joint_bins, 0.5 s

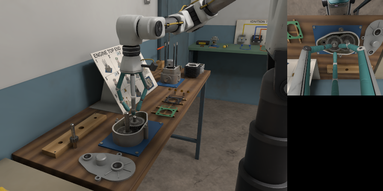R joints 57 37 -84 120 60 -90 26, 446 -74 98, 0 1 -100, 57 82 1, 27, tips 0 -20 199, 17 10 199, -17 10 199. Torso joints 469. Base. Camera 151 615 451, 32 -87 -37, -94 -34 -1

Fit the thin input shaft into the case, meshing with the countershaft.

151 89 135 87 147 119 118 55 128 125 128 130 129 128 125 130 128 128 128 128 128
